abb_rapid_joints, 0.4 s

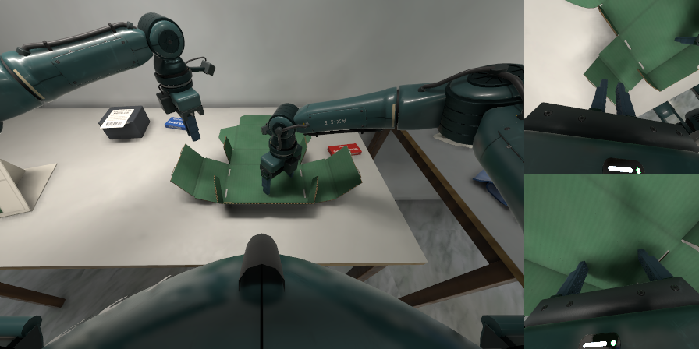R joints 93 16 -114 84 -84 67 -155, 483 -51 15, 1 0 -100, 67 -75 0, 90. L joints 94 35 -87 85 93 -95 -3, 519 175 163, 0 -1 -100, -80 -60 0, 16. Torso joints 328. Base. Head 0 49. Camera 105 0 473, 66 0 -75, 0 -100 0
T_ROB_R: MoveAbsJ [93.4,16.3,-113.7,84.4,-84.2,67.5,-155.5], vmax, fine, tool0;
T_ROB_R: g_MoveTo 89.7;
T_ROB_L: MoveAbsJ [93.8,35.4,-87.1,85.2,92.9,-95.0,-3.3], vmax, fine, tool0;
T_ROB_L: g_MoveTo 16.4;
Set_torso [327.9];
Set_base [0.0,0.0,0.0];
Set_head [-0.1,48.7];

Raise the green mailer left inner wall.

T_ROB_R: MoveAbsJ [91.9,15.8,-114.6,83.4,-85.3,66.1,-155.4], vmax, fine, tool0;
T_ROB_R: g_MoveTo 89.9;
T_ROB_L: MoveAbsJ [91.9,26.5,-87.8,71.6,90.8,-93.6,-24.9], vmax, fine, tool0;
T_ROB_L: g_MoveTo 63.9;
Set_torso [330.8];
